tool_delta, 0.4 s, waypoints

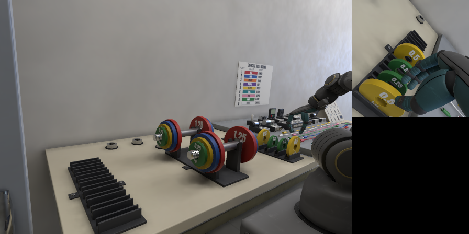R 492 179 796, 0 100 0, -58 0 82, 19, tips 12 24 104, 20 55 105, 5 56 106. Base. Camera 301, 1 18 98, 100 -4 0

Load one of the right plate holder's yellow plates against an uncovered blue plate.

R500500540500500500501t500499500i499499499m500500500 B500500500
